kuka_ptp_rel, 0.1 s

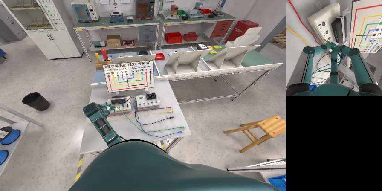R joints -27 17 107 -3 -107 77, 533 113 139, 61 -44 -66, 28 -66 70, 7, tips 0 -20 153, 7 4 150, -5 3 149. Torso joints 704. Base. Camera 102 -19 791, 59 -15 -79, -25 -97 0

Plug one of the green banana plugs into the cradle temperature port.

PTP_REL {A1 -0.03, A2 0.77, A3 -2.37, A4 -3.09, A5 0.10, A6 -2.98}
GRIP(0.0)
